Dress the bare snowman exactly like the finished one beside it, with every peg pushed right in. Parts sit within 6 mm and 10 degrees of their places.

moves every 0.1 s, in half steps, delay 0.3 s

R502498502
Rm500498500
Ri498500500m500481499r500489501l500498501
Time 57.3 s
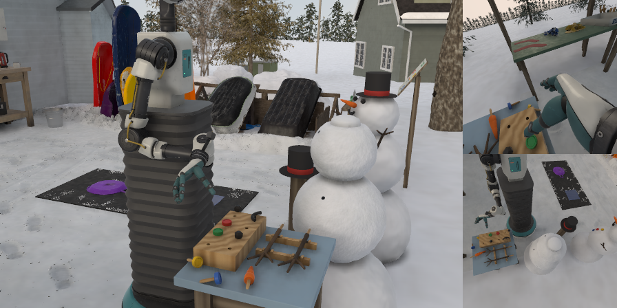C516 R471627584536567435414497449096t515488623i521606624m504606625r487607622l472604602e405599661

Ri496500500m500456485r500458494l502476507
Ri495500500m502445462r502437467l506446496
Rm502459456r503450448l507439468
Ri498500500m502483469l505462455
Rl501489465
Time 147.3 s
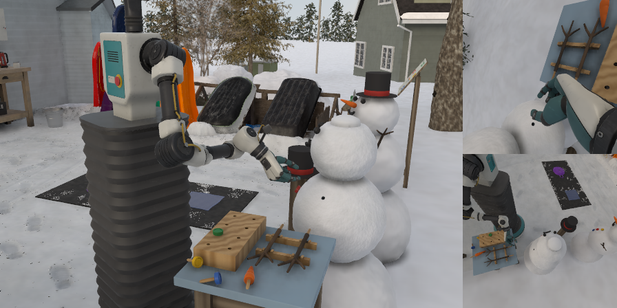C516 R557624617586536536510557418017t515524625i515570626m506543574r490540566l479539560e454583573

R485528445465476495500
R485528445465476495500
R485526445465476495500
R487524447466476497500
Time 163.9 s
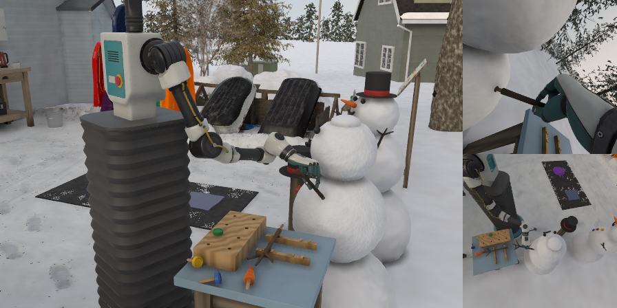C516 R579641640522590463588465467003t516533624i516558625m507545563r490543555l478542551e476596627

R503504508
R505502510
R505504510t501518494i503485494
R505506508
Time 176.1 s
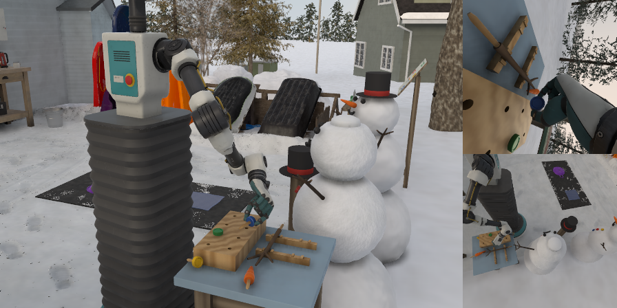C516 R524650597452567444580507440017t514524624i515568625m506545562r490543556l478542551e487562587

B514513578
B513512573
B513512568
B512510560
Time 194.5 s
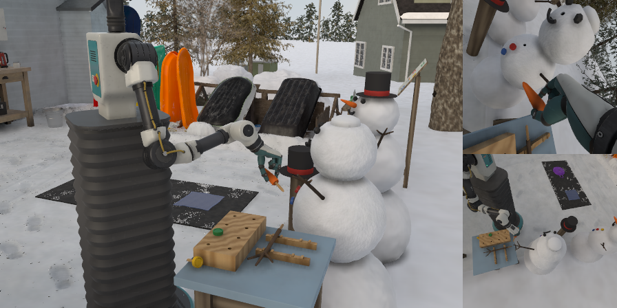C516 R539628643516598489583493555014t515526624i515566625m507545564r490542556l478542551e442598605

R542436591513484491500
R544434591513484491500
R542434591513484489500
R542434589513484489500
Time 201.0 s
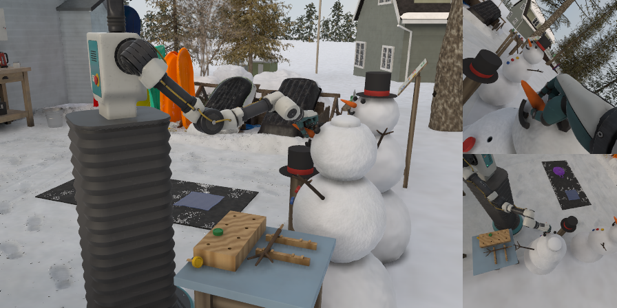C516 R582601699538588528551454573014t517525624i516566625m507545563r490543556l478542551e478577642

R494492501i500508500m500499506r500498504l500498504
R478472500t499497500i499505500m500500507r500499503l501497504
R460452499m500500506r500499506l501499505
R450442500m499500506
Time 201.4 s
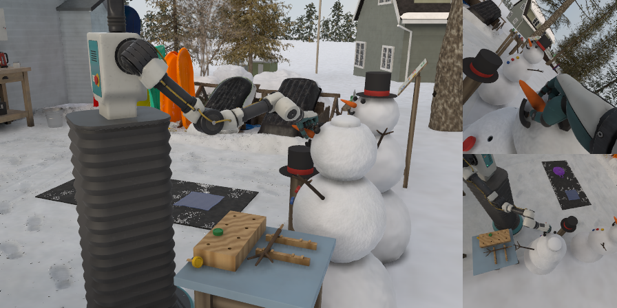C516 R582602699538588528551455573024t516519624i516574625m507544565r490542558l478541552e477577642

R454446498r500499505l500500503
R470466499r500500502
R488484501m500500501r500500502l500500502
hold
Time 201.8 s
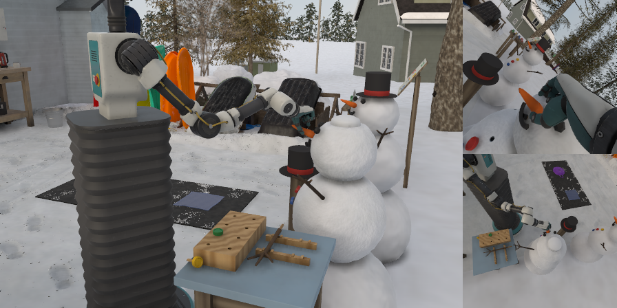C516 R574593698538588528551454573026t515518624i515575625m506544573r490541564l479540557e473582641

hold
R496496500
hold
hold
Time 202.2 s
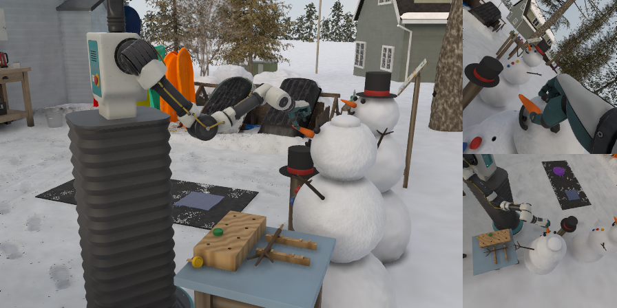C516 R573592698538588528551455573026t515518624i515576625m506543574r490541566l478539559e472582641

R486498477502510500500t500505500i500495500
R474502450506520501500
R459510423510530503500i500495500
R450516410512534505500t500504500i500495500
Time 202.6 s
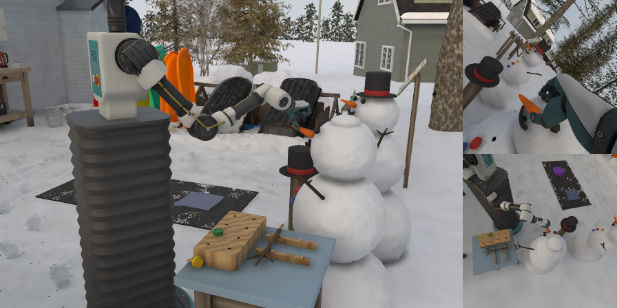C516 R573591697538588528553454572024t515519624i515575625m506543574r490541566l478539559e471583641

R442524407514536505500i500495500
R438530409514538505500t500504500i500496500
R434536413512538505500t500501500
R432542415512538505500t500507499i501492498m500500499r500500499l501500499
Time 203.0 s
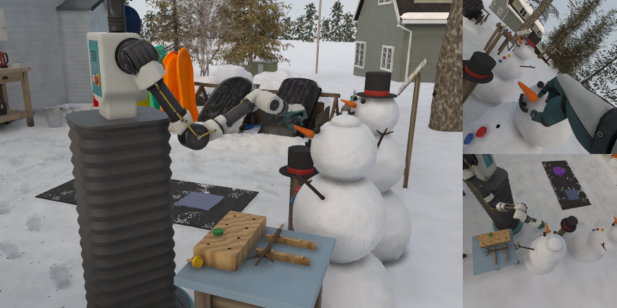C516 R565594683541587526566451557017t516524624i515569626m506543574r490541566l478539559e459593629

R429544416512538505500t500502499i500496499m500500501r500499500l501500500
R429544418512538505500t500507498i501492498m500500499r500500498l500500499
R427544420512538505500t499498501i499504501m500500501r500500501l500500501
R427546422512538505500
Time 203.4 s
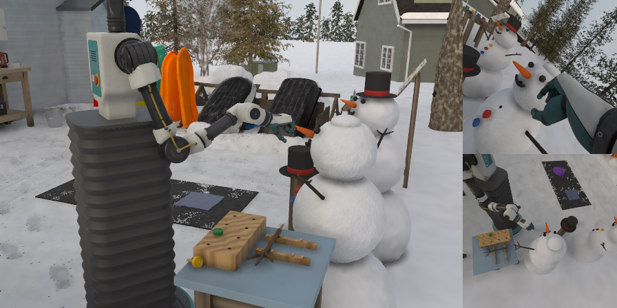C516 R553602666545586524579450534009t516529624i516563625m506543573r490541565l479539559e441600616

R425548422511538507500
R425548424511536507500
R425548426510536505500
R425550426512536505500
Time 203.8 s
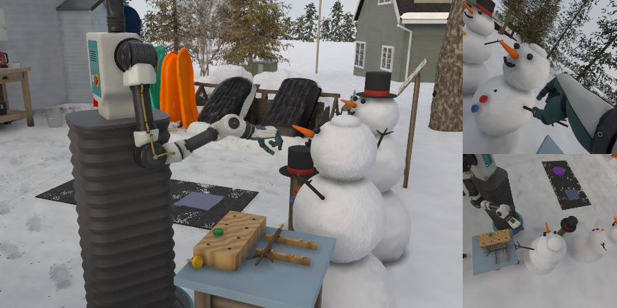C516 R537612648547586519587451506011t515528625i515565625m506543574r490540566l479539560e423600605

R423552426512538505500
R424552428512536505500
R424552430512536503500
R426550430512534501500
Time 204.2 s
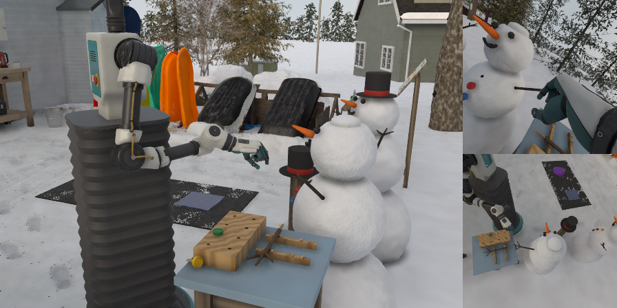C516 R524620635548586515587454484011t515528625i515565625m506543574r490540566l479539560e407596594

R426552430512536501500
R428552430512534501500
R430550434512534501500
R437546441512532499500
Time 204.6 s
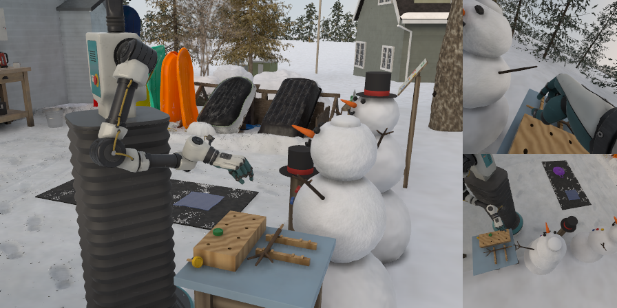C516 R508632618550586510580458458011t515528625i515565625m506543574r490540566l479539560e395589585

R448540452510528499500
R461532463508522499500
R478516480506514499500
R491506493502506500500
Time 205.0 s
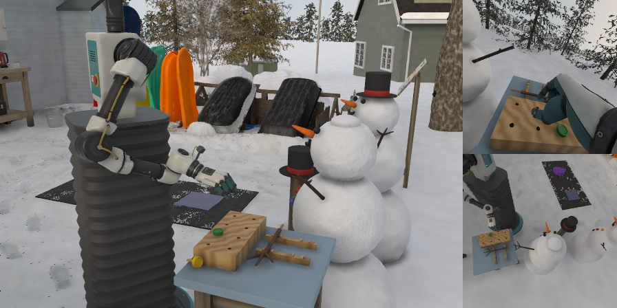C516 R496640607552585506570462440011t515528625i515565625m506543574r490540566l479539560e388583582

hold
hold
hold
hold
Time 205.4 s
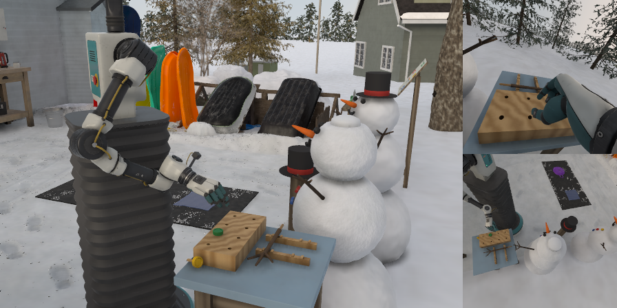C516 R492644603553585505565463434011t515528625i515565625m506543574r490540566l479539560e387582582

hold
R505498506
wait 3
B499500501
B495498502
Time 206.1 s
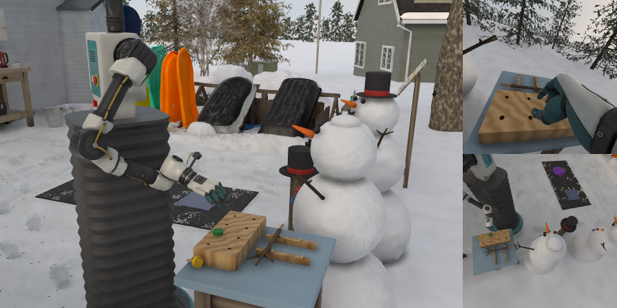C516 R493644604552585505565463434011t515528625i515565625m506543574r490540566l479539560e387583582

B489495505
B482491509
B475487512
R498498498 B469484515
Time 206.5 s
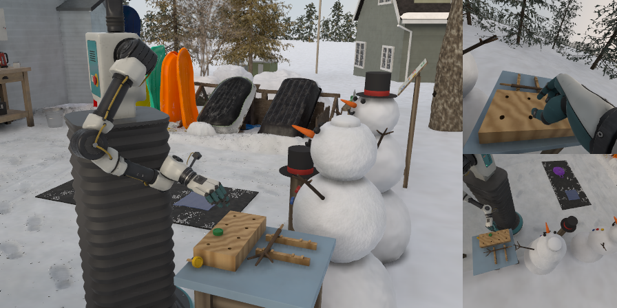C516 R492644603552585505566463434011t515528625i515565625m506543574r490540566l479539560e386583580

B465482517
B461481519
B458479521
B456478522
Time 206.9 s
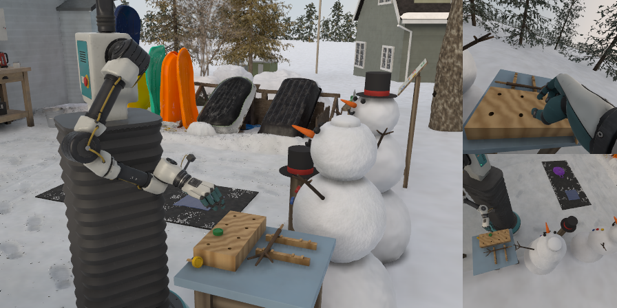C516 R487644595552585507568463437011t515528625i515565625m506543574r490540566l479539560e382583568

B455477522
B455477522
B457478521
B459480520
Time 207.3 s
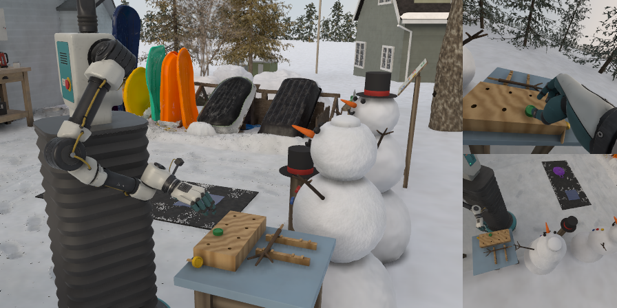C516 R479644583552585510572463442011t515528625i515565625m506543574r490540566l479539560e377583550

B462481518
B467483516
B473486514
B479490511
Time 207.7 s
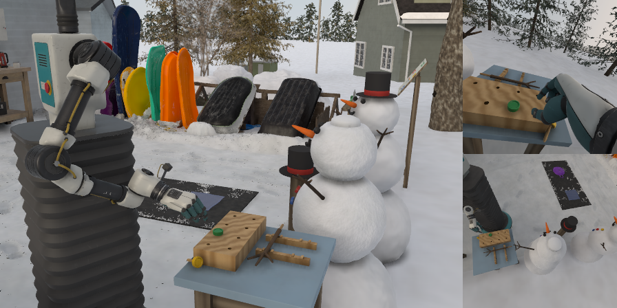C516 R472644570551585514576463446011t515528625i515565625m506543574r490540566l479539560e373583533

B485493507
B492496503
hold
hold
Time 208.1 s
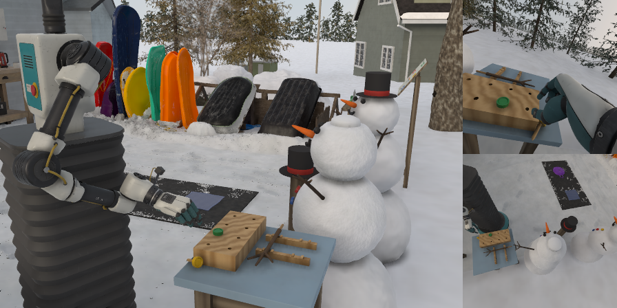C516 R470644565550585515578463449011t515528625i515565625m506543574r490540566l479539560e371583523

hold
hold
hold
R486508483504508500500
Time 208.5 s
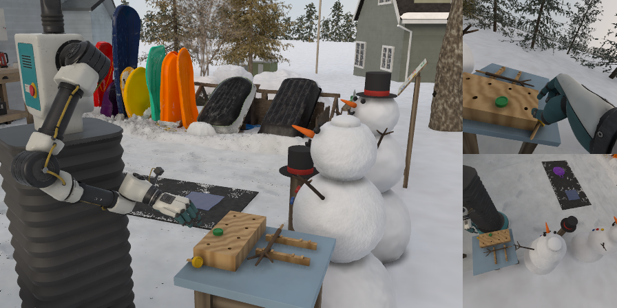C516 R470644565550585515578463449011t515528625i515565625m506543574r490540566l479539560e371583522

R475518468506516499500
R468528457510524499500
R472528458510524497500
R479526468510522497500
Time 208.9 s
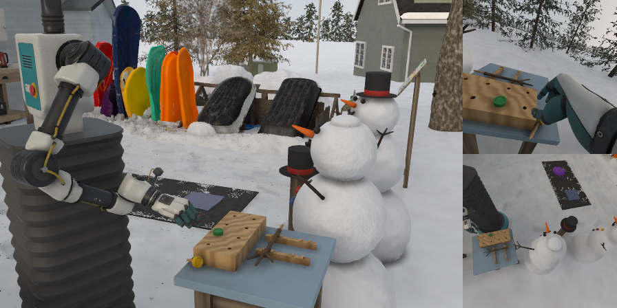C516 R467646560552585514574465443011t515528625i515565625m506543574r490540566l479539560e370582521

R484520477508518497500
R493510489504512500500
R498502498
hold
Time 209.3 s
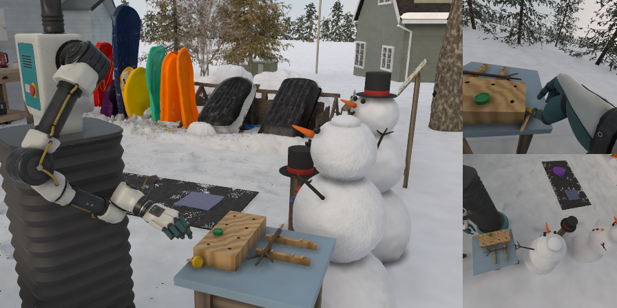C516 R463651554555583512564467431011t515528625i515565625m506543574r490540566l479539560e368582522

R500496504500500500500
R500496502
hold
R506512499
R516534499
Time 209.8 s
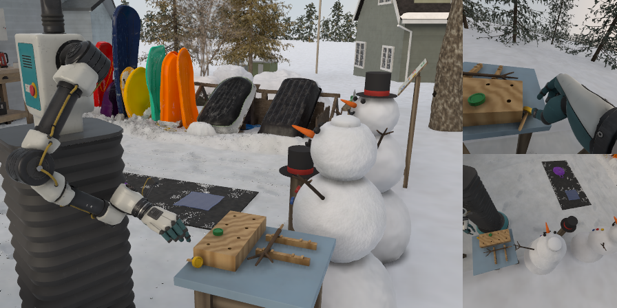C516 R463651554555583512564468430011t515528625i515565625m506543574r490540566l479539560e367582522

R528554498
R532562499
R528558498
R522544498
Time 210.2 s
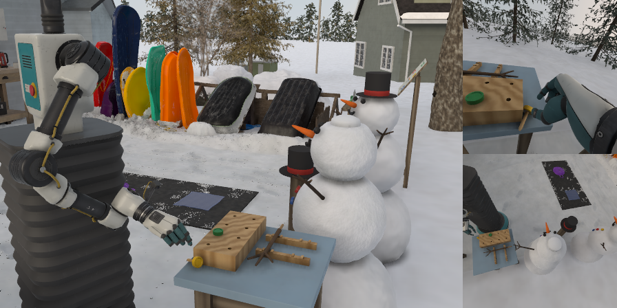C516 R466659553555583512564468430011t515528625i515565625m506543574r490540566l479539560e371584524

R514528499502500502500t500507500i500495500
R506514501
Rt500506500i500495500
R500500502t500506500i500495500
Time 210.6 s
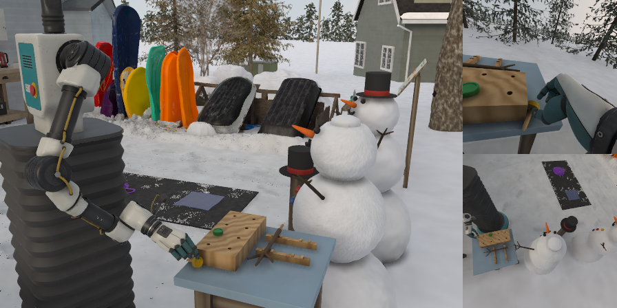C516 R470667552555583512564468430010t515529625i515565625m506543574r490540566l479539560e377589527

Rt500501500i500499500
Rt500507497i501493497m500500499r500500499l500500499
Rt501513495i502487495m500500497r500500497l500500497
Rt502518494i503483494
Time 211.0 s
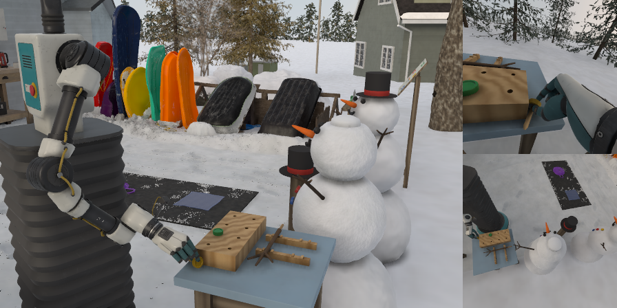C516 R470668553555583513564469430002t515534625i515561626m506543574r490540566l479539560e378589527

Rt502517494i503485494m500500497r500500497l501500497
R498494502m500500497r500500497l501501498
R492478501500500498500m500500497l501501498
R481460494502498498500m500500497r500500497l500500498
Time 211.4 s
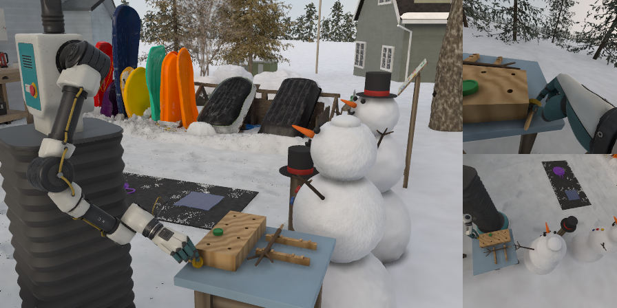C516 R470668552554583513564469430001t515536624i516559625m506544571r490540563l479540556e378589527

R469454471504496496500
R467460449506494495500i502484494m500500497r500500497l500500498
R498482448504496500500
R537502465502502504500m500500497r499501498l500501498
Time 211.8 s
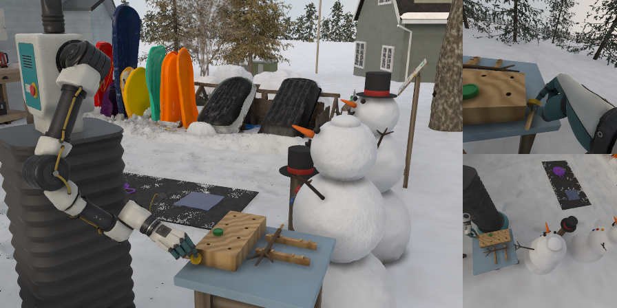C516 R466661549556582515564469430001t515536624i517559625m506544568r491540560l479540554e374585522

R549524488501506508500
R537534505499506508500t503516494m500501497r500501499
R517524509499502506500
R505508506r500501499l500501499
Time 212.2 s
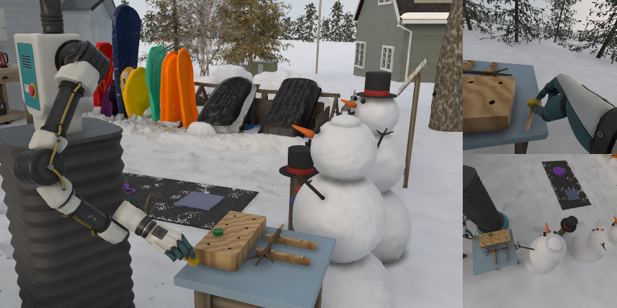C516 R471662542554582516565471429001t515536624i517559625m506544565r490541557l478541552e379581516

hold
hold
Rr500501499
R502500504t502513496i501487496
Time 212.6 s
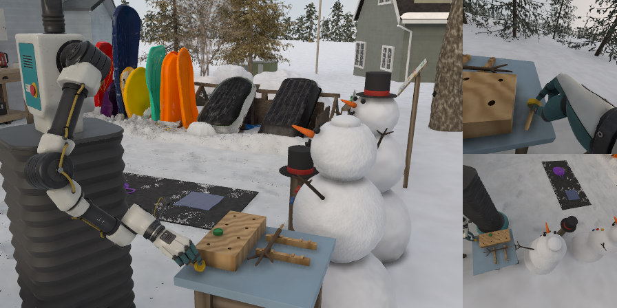C516 R473666543552584515565473429001t515536624i517559625m506545563r490542557l478542551e381584519

R500504504t502511497i501489497
R500506502t502510497i501490497
R498506502t502509497i501491497
R500504502t502508497i501492497
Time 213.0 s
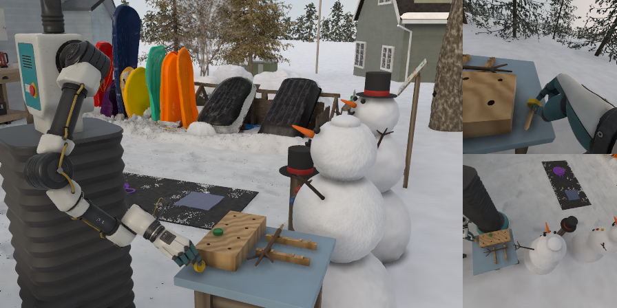C516 R473666543552584515565473429001t515536624i516560625m506545563r490543556l478542551e381584519

R500504502i501493498
R500504502t501508498
hold
R500500502t501507498m500500501
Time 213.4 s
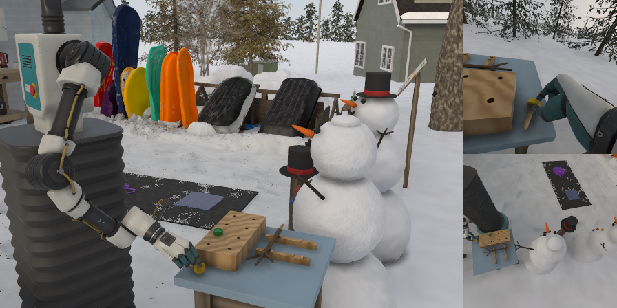C516 R473668543552584515565473429002t516535624i516560625m506545563r490543556l478542551e381585520

R500498502i501493498r499500501l500500501
hold
Rt500506498
hold
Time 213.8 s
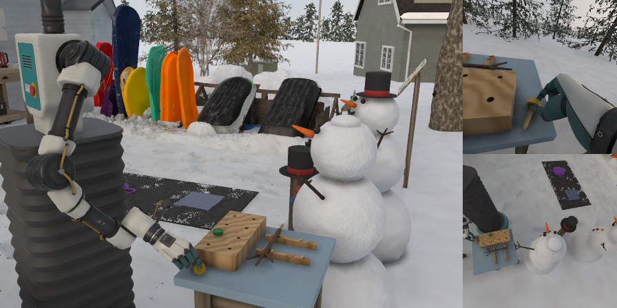C516 R473668543552584515565473429002t516536624i516560625m506545563r490542557l478542551e381585520

hold
hold
Rt500504499i500496499
Rt500501500i500499500
Rt500498500i500502500
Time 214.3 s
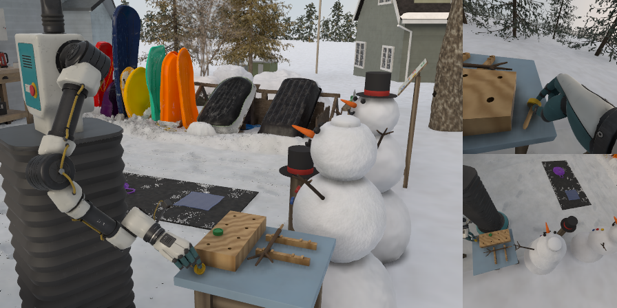C516 R473668543552584515565473429002t516535624i516560625m506545563r489543557l478542552e381585520

Rt500496500i500504500
Rt500495500i500505500
Ri499503500
hold
Rt500498500m500498503r500498503l500499501
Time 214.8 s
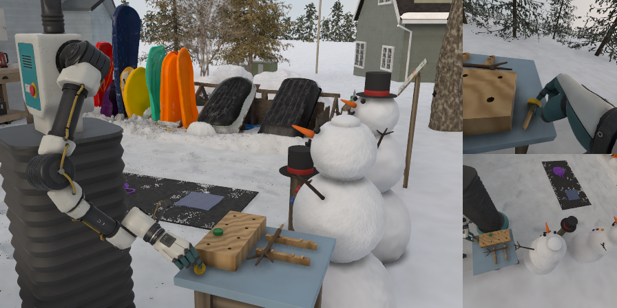C516 R473668543552584515565473429006t516532624i516563625m506545563r489543557l478542552e381585520

R496486504m500498505r501497504l501498505
R486462505m500500508r501499506l500499503
R480444504500500502500t499491500i500508500m500500506r500500505l501498503
R482442502501496506500t499486500i500514500m500500504l501498503
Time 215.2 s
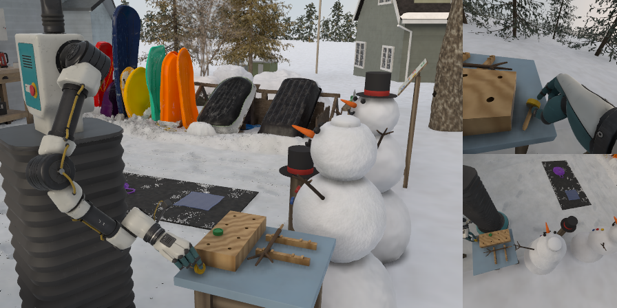C516 R473668543552584515565473429010t516529624i515566626m506543566r490540559l478541553e381585520

R490456503501490512500i500512500m500500502r500500502
R504478502502480518500t500493500m500500502r500500502l500500502
R514494503502474524500m500501502
R522500500502470528500l500501501
